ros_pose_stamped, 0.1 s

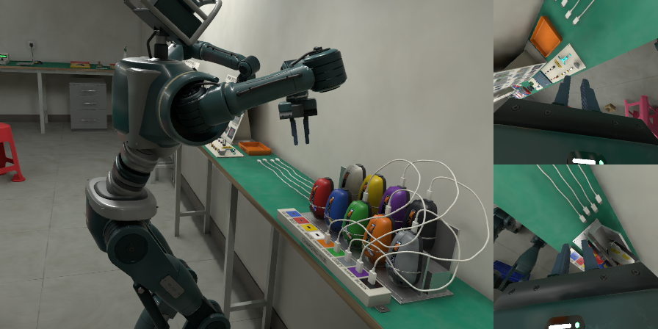R 425 -144 1010, 16 -14 -98, 79 -57 21, 23. L 434 282 1018, 15 49 -86, -82 -42 -38, 21. Base. Camera -346 -1206 1307, 46 84 -28, 88 -46 7
right_pose: {position: {x: 0.4245, y: -0.1436, z: 1.0097}, orientation: {x: 0.886, y: 0.451, z: 0.039, w: 0.100}}
right_gripper: {position: 0.0227}
left_pose: {position: {x: 0.4338, y: 0.2821, z: 1.0185}, orientation: {x: -0.841, y: 0.473, z: 0.055, w: 0.258}}
left_gripper: {position: 0.0207}
base: {forward: 0.0000, left: 0.0000, turn_left: 0.000}

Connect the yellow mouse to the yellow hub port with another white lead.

right_pose: {position: {x: 0.4360, y: -0.1432, z: 0.9836}, orientation: {x: 0.864, y: 0.487, z: -0.021, w: 0.128}}
left_pose: {position: {x: 0.4552, y: 0.2803, z: 0.9913}, orientation: {x: -0.807, y: 0.521, z: 0.090, w: 0.265}}
base: {forward: 0.0000, left: -0.0001, turn_left: 0.000}
